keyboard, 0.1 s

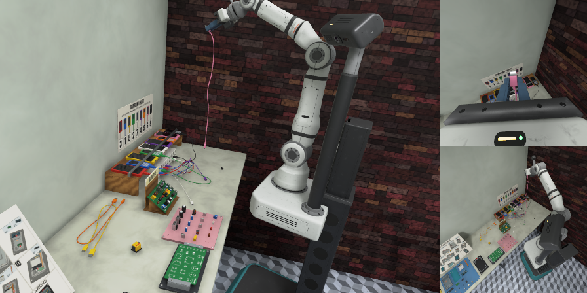R -48 0 1436, -71 55 44, 53 1 85, 15. Base. Camera 1549, 4 37 93, 99 -12 0

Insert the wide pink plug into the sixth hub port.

> d13 w27 i1 e3 j1 x15
